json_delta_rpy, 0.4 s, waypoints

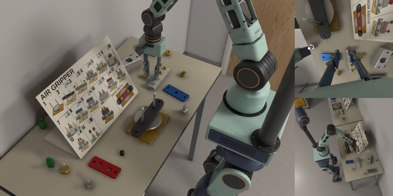R 435 -67 136, -1 1 -100, 100 9 -1, 31. Base. Camera -53 844 1054, 34 -61 -72, -87 -50 1

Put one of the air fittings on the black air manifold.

{"arm": {"position": {"x": 24.5, "y": -52.5, "z": -52.3}, "rotation": {"roll": -0.2, "pitch": -0.6, "yaw": 1.6}}}
